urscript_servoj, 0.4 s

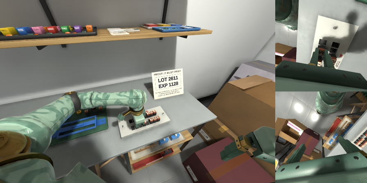R joints 109 55 -80 138 -114 121 -137, 328 -199 1057, -1 0 -100, 0 100 0, 110. L joints 64 41 -70 117 106 -120 65, 414 167 856, 0 0 -100, 70 71 0, 17. Torso joints 299. Base. Head 26 40. Camera 158 37 1344, 69 33 -64, 43 -90 0
servoj([1.8990, 0.9524, -1.3969, 2.4011, -1.9861, 2.1135, -2.3881]) # right
rq_move(0) # right
servoj([1.1158, 0.7171, -1.2285, 2.0340, 1.8472, -2.0938, 1.1428]) # left
rq_move(216) # left
set_torso([0.299])
set_base([0.000, 0.000, 0.0000])
set_head([0.4494, 0.6997])

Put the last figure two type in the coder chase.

servoj([1.1179, 0.7158, -1.2296, 2.0331, 1.8494, -2.0952, 1.1450]) # left
rq_move(181) # left
set_base([0.000, 0.000, 0.0004])
set_head([0.4476, 0.7005])
